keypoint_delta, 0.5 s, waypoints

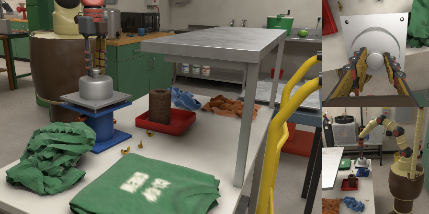R -222 217 1005, 0 100 0, -59 0 -81, 34. Camera 483, 1 33 94, 100 -3 0

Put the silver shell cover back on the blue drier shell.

R500514500513500518487500482
